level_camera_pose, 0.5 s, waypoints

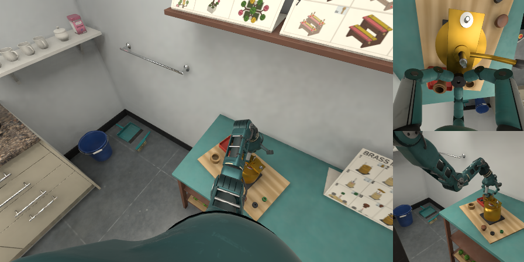R 249 748 443, -1 100 0, -96 -1 -28, 23, tips 0 -19 135, 17 10 135, -17 10 135. Base. Camera 918, 0 78 62, 100 0 0
R562687361499600500404499472023t500500500i500500500m500500500 B500500500

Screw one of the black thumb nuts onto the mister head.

R562687361500600500408500538025t500499500i501500500m499500500
